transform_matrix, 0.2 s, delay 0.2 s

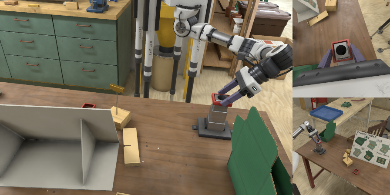R 795 -81 156, -26 -60 -76, -92 39 1, 58. Base. Camera 1378 -547 609, -79 24 -56, 26 96 5
matrix: -0.289 -0.922 -0.257 0.795 -0.701 0.387 -0.599 -0.081 0.652 0.007 -0.758 0.156; gripper: 0.058
base: 0.000 0.000 0.000

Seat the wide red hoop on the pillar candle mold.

matrix: -0.289 -0.922 -0.257 0.796 -0.701 0.386 -0.599 -0.082 0.652 0.007 -0.758 0.122; gripper: 0.048
